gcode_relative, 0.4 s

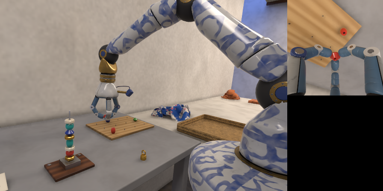R 553 214 57, 1 1 -100, -27 96 1, 17, tips 0 -16 131, 15 8 132, -15 8 132. Base. Camera -72 486 272, 80 -58 -16, -57 -82 7

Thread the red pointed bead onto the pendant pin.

G91 G1 X-50.5 Y49.3 Z52.7 A0.0 B0.0 C-4.9 S2.8
